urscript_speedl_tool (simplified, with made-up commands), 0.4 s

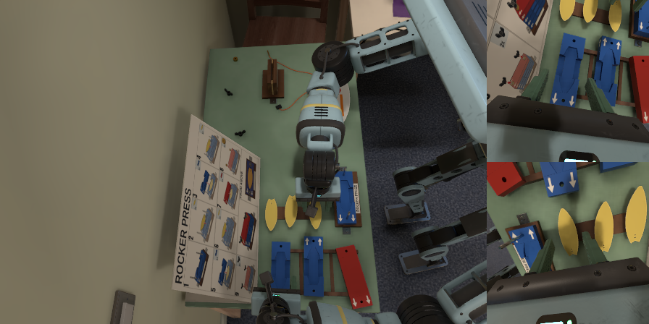R 73 1039 345, 0 99 -16, -100 0 4, 50. L -38 1029 147, 5 79 61, 100 0 -7, 66. Base. Camera 1093, -11 90 43, 99 12 0

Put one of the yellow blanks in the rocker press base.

right: speedl(in_tool([0.001, -0.001, 0.053, 0.00, 0.00, 0.00]), a=5)
right: rq_move(139)
left: speedl(in_tool([0.000, 0.000, 0.000, 0.00, 0.00, 0.00]), a=5)
left: rq_move(102)
set_base([0.000, 0.000, 0.000])
